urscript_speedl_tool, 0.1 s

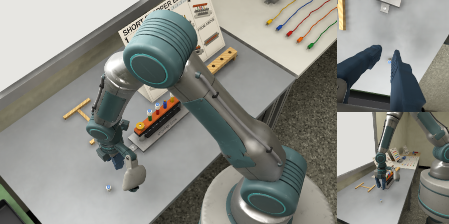R -159 1087 552, 3 100 3, 71 0 -70, 26. Camera 1187, 0 82 57, 100 0 0

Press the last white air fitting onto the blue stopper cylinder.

speedl(in_tool([-0.163, 0.037, 0.094, 0.02, -0.07, 0.00]), a=5)
rq_move(181)
